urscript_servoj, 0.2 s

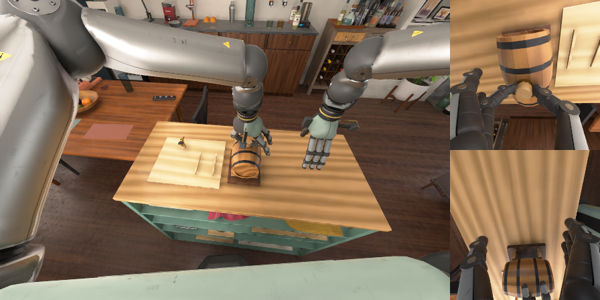R joints -37 135 32 116 -61 25 -22, 479 -322 174, 0 0 -100, -99 17 0, 126, tips 0 -75 145, 23 74 147, 0 74 147, -23 74 147. L joints 116 -1 -109 90 -63 17 73, 518 -113 172, 14 -13 -98, 37 93 -7, 19, tips 0 20 144, 23 -78 145, 0 -17 146, -23 -78 145. Torso joints 756. Base. Camera 131 -7 607, 64 -4 -77, -6 -100 0
servoj([-0.6463, 2.3581, 0.5531, 2.0187, -1.0630, 0.4283, -0.3797]) # right
rq_move(0) # right
set_thumb([0.000, -0.075, 0.145]) # right
set_index([0.023, 0.074, 0.147]) # right
set_middle([0.000, 0.074, 0.147]) # right
set_ring([-0.023, 0.074, 0.147]) # right
servoj([2.0198, -0.0234, -1.8969, 1.5750, -1.0961, 0.2910, 1.2751]) # left
rq_move(216) # left
set_thumb([0.000, 0.020, 0.144]) # left
set_index([0.023, -0.078, 0.145]) # left
set_middle([0.000, -0.017, 0.146]) # left
set_ring([-0.023, -0.078, 0.145]) # left
set_torso([0.756])
set_base([0.000, 0.000, 0.0000])

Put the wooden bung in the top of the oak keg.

servoj([-0.6453, 2.3581, 0.5532, 2.0193, -1.0635, 0.4287, -0.3794]) # right
servoj([2.0228, -0.0224, -1.8949, 1.5782, -1.1002, 0.2931, 1.2759]) # left
rq_move(243) # left
set_base([0.000, 0.000, 0.0001])
